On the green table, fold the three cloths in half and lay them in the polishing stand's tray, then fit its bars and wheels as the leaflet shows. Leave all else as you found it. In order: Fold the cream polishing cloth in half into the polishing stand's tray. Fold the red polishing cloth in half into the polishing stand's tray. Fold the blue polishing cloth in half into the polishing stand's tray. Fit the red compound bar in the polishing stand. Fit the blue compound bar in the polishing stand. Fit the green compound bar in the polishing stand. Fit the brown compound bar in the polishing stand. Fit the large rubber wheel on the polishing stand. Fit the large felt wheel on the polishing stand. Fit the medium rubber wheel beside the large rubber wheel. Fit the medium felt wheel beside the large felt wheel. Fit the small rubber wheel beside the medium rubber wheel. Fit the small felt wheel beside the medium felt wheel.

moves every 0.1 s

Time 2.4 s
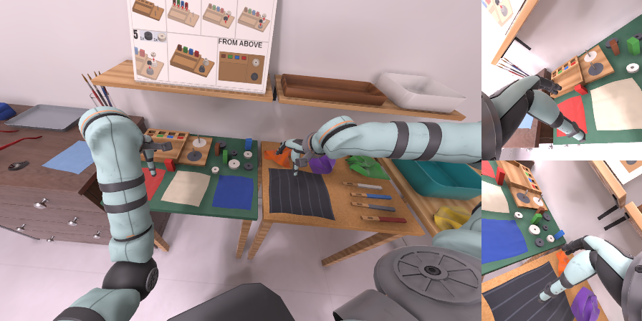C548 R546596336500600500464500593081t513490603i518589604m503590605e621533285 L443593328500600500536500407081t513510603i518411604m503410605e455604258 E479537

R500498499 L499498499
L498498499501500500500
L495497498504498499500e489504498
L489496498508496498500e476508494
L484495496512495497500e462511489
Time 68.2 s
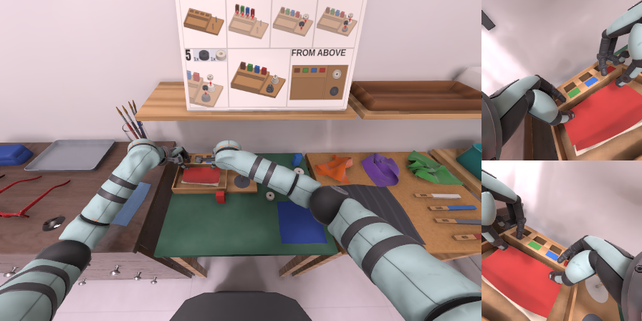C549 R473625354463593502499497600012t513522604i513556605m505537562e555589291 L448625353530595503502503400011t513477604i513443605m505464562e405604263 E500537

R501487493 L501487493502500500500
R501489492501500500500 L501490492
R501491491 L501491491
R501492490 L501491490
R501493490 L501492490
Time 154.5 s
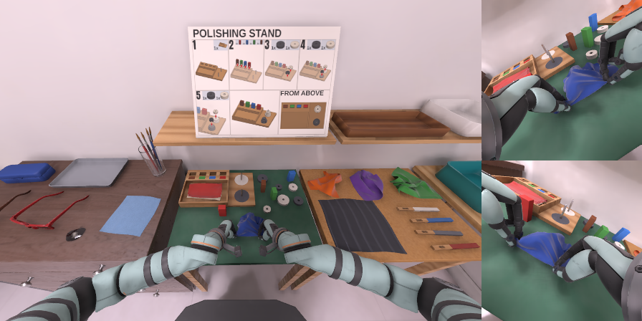C544 R520657309462593499499500600000t514534603i514545603m506538553e605610256 L496657308534594500502500400000t513463605i513452606m505462553e412617256 E500537

R499499499
hold
L500498499
hold
Rt500506498i501495498m500500501 Lt500487496i502511496m500501501
R500498499t500496501i500504501m500500502 Lt500501499i501501499m500500503
Rt499485502i499515502m500499505 Lt499516500i499489500m500503506
Rt499481502i498518502m500499508 Lt500518499i499485500m500501505
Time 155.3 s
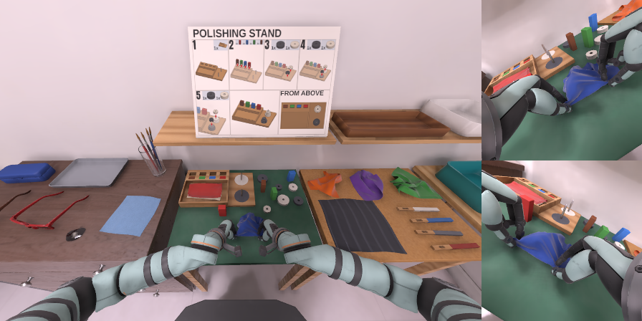C544 R520657309462593499499500600000t513531603i514549604m506538555e605610256 L496657308534594500502500400000t513465605i514451605m505463555e412617256 E500537

Ri499515501 Lt499522499i499484500
Lt500513499i500492500m500500502
Rt500497500m500500502 Lm500500504
Lt500502500
hold
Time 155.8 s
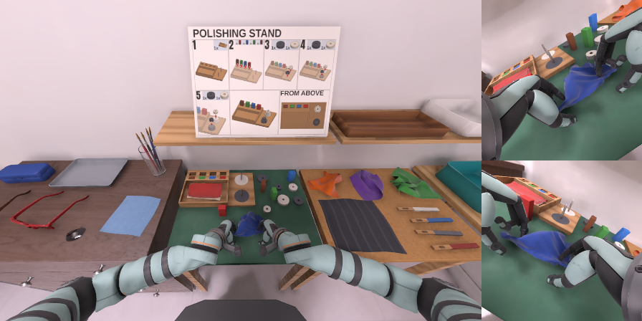C544 R520657309462593499499500600022t512515605i513564605m506537562e605610256 L496657308534594500502500400022t513485605i513436606m505464561e412617256 E500537

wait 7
L500498499
R500498499
hold
hold
R500495499 L499495499
R501491499 L498491499
R502488499 L497488499
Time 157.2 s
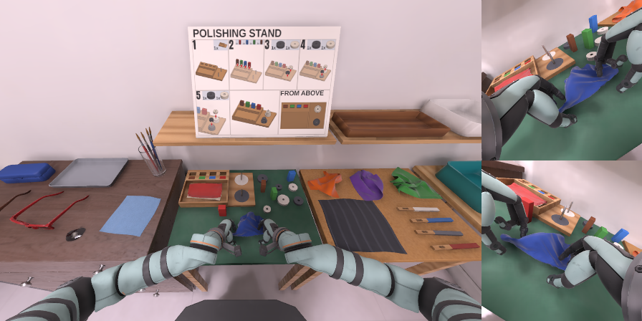C544 R520656308462593499499500600023t512515605i513564605m506537562e606610256 L496655308534594500502500400023t513485605i513436606m505464562e411617256 E500537

R503487499 L497487499e495495505
R502486500 L497487500e495495506
R502487500 L497487500
R502488499 L498488499
R502490499e504494505 L498490499
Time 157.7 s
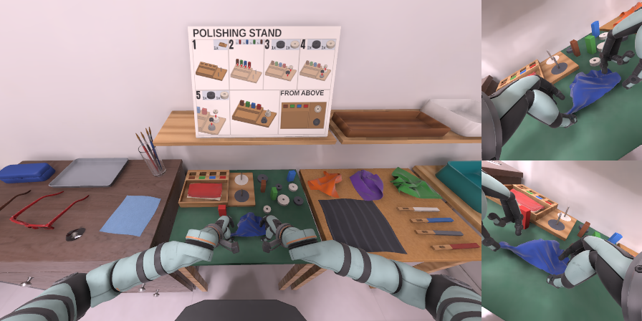C544 R521649308462593499499501600023t512515605i513564605m506537562e608608257 L494649308534594500502500400023t513485605i513436606m505464562e409615258 E500537

R501494499 L499493499
hold
hold
hold
R502498504t500506500i500495500 L499499499t500494500i500506500
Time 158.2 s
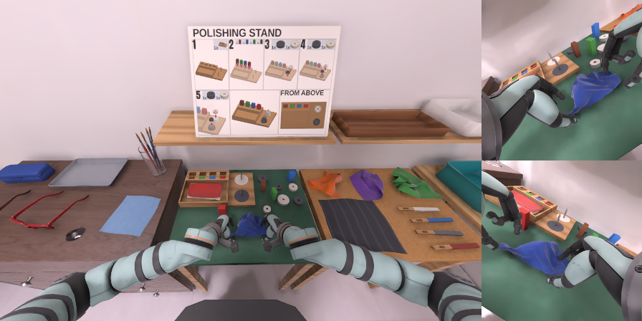C544 R522648309462593499499501600022t512515605i513564605m506537562e608606258 L494647308534594500502500400023t513485605i513436606m505464562e409615258 E500537

R505498509 L498499500
R507499511t500506500 Lt500494500i500506500
R508500512t500506500i500495500 L499500500t500495500i500506500
R507500512t500505500i500495500 L498500499t500495500i500506500
R507500511t500505500i500495500 L498500499t500495500i500506500
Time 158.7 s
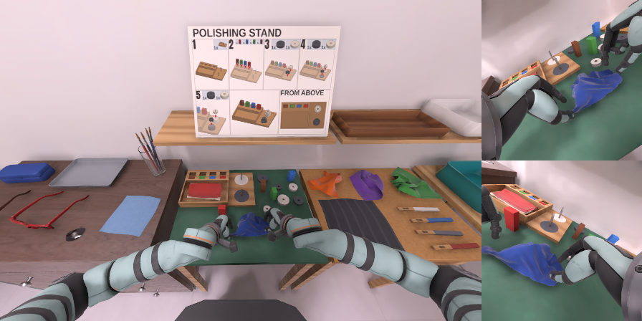C544 R525648315462593499499501600011t513523605i513557605m506537562e610603261 L493648308534594500502500400011t513478605i513445606m505464562e409615258 E500537

R507501511t500504500i500495500 L498501500t500495500i500506500
R506501510t500505500i500495500 L498502500t500495500i501506500
R504502508t500505500i500495500 L499502499t500495500i501506500
R503502507t500505500i500495500 L499503499t500495500i501507500
R502503506t500505500i501495500 L499504500t499495499i500506499
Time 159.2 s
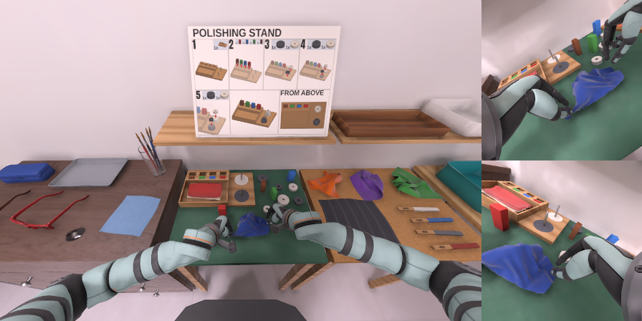C544 R528650320462593499499501600001t513530605i513550606m506537562e611602262 L492649308534594500502500400000t513471605i514453606m505464562e408615257 E500537

R502505504t500505500i501495500 L499505500t499495500i500505499
R501508502t500506500i501494500 L499507499t499495500
R501510502t500502499i500496499 L499510499t500496500
R501510501t500507498i501493498 L499510499t501497499i501504499
R500509500t501511496i502489496m500500497 L500508499t501495498i501506498m500500498
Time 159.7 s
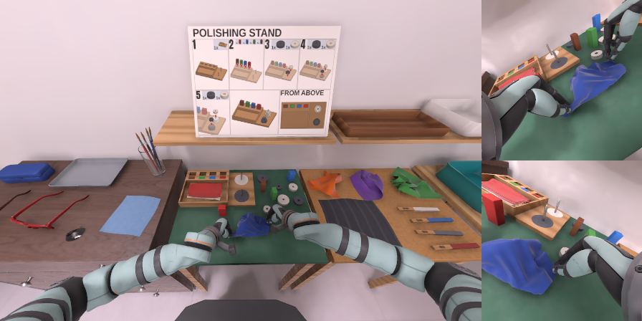C544 R529655322462593499499501600000t513535605i514544605m506537562e610603262 L492655308534594500502500400000t513466605i514457606m505464562e408615256 E500537

Rt500506499i501495499 L500504500t501491496i502510496
R500500499t501507498i501494498 Lt501487495i502514494m500500497
Rt501511496i501489496m500500497 Lm500500497
Rt502514494i502486494 L500499499
Rm500500497 Lm500500497
Rt502513495m500500497
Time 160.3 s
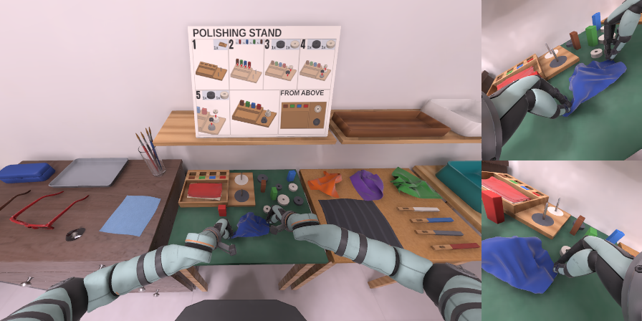C544 R529656322462593499499500600000t512536604i514543605m506537557e609604261 L492656309534594500502500400000t512465604i518460605m505463558e408616256 E500537

Lm500500497
R499501499m500500498 L499501499
R499502499m500501498 L499502499m500500498
R500502499 L500502499m500500498
L500502499m500499498
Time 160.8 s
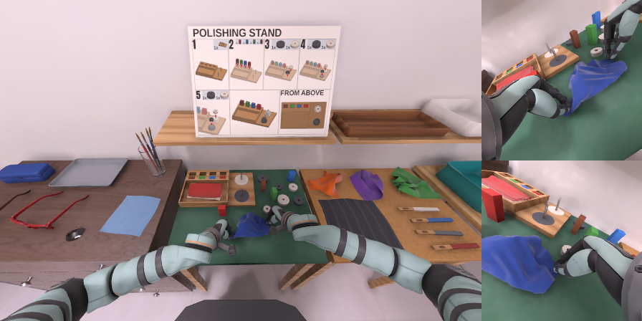C544 R529657322462593499499500600000t512536604i515543605m506537554e609604261 L492657308534594500502500400000t511464604i518460605m505463555e408616255 E500537

R500500500
L500500500
R500500499 L500501500
hold
R500500499 L500500499
